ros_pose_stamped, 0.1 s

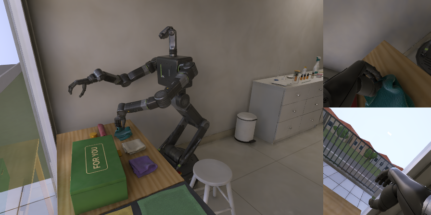R 756 -172 1033, 50 -2 -87, 86 -4 50, 50, tips 15 14 125, 21 79 125, 4 79 125, -13 79 122, -28 82 110. L 483 -29 739, 2 0 -100, 18 98 0, 2, tips 18 -41 123, 25 -59 126, 3 -56 126, -12 -51 122, -28 -52 109. Base. Camera 1001 1274 1419, -53 -77 -35, -82 57 -1
right_pose: {position: {x: 0.7556, y: -0.1721, z: 1.0327}, orientation: {x: 0.698, y: 0.667, z: 0.180, w: 0.187}}
right_gripper: {position: 0.0498}
right_thumb: {thumb_x: 0.0151, thumb_y: 0.0144, thumb_z: 0.1246}
right_index: {index_x: 0.0210, index_y: 0.0792, index_z: 0.1255}
right_middle: {middle_x: 0.0038, middle_y: 0.0792, middle_z: 0.1254}
right_ring: {ring_x: -0.0128, ring_y: 0.0794, ring_z: 0.1218}
right_little: {little_x: -0.0276, little_y: 0.0820, little_z: 0.1095}
left_pose: {position: {x: 0.4830, y: -0.0291, z: 0.7387}, orientation: {x: 0.091, y: 0.996, z: 0.001, w: 0.009}}
left_gripper: {position: 0.0021}
left_thumb: {thumb_x: 0.0175, thumb_y: -0.0405, thumb_z: 0.1231}
left_index: {index_x: 0.0247, index_y: -0.0588, index_z: 0.1262}
left_middle: {middle_x: 0.0031, middle_y: -0.0565, middle_z: 0.1257}
left_ring: {ring_x: -0.0125, ring_y: -0.0514, ring_z: 0.1221}
left_little: {little_x: -0.0278, little_y: -0.0521, little_z: 0.1087}
base: {forward: 0.0000, left: 0.0000, turn_left: 0.000}

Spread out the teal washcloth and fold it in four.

right_pose: {position: {x: 0.7556, y: -0.1723, z: 1.0327}, orientation: {x: 0.698, y: 0.667, z: 0.180, w: 0.187}}
right_gripper: {position: 0.0497}
right_thumb: {thumb_x: 0.0151, thumb_y: 0.0145, thumb_z: 0.1246}
right_index: {index_x: 0.0210, index_y: 0.0786, index_z: 0.1254}
right_ring: {ring_x: -0.0127, ring_y: 0.0793, ring_z: 0.1218}
right_little: {little_x: -0.0275, little_y: 0.0814, little_z: 0.1094}
left_pose: {position: {x: 0.4820, y: -0.0325, z: 0.7372}, orientation: {x: 0.091, y: 0.996, z: 0.001, w: 0.010}}
left_gripper: {position: 0.0001}
left_thumb: {thumb_x: 0.0170, thumb_y: -0.0535, thumb_z: 0.1176}
left_index: {index_x: 0.0212, index_y: -0.0478, index_z: 0.1217}
left_middle: {middle_x: 0.0041, middle_y: -0.0520, middle_z: 0.1227}
left_ring: {ring_x: -0.0125, ring_y: -0.0544, ring_z: 0.1221}
left_little: {little_x: -0.0278, little_y: -0.0561, little_z: 0.1097}
